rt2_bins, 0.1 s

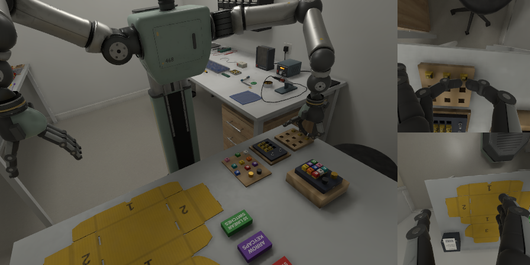R 420 -525 263, 0 0 -100, 0 100 0, 126, tips 0 -75 145, 23 74 147, 0 74 147, -23 74 147. L 515 353 28, 0 0 -100, 100 2 0, 4, tips 0 12 129, 23 -102 129, 0 -10 131, -23 -102 130. Base. Camera 998 -339 603, -76 33 -56, 46 88 -10

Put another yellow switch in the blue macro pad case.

0 128 128 128 128 128 128 0 128 128 128 128 128 128 128 128 128 128 128 128 128 127 124 128 128 128 245 128 128 128 128 128 128 128 128 128 128 128 128 128 128 128
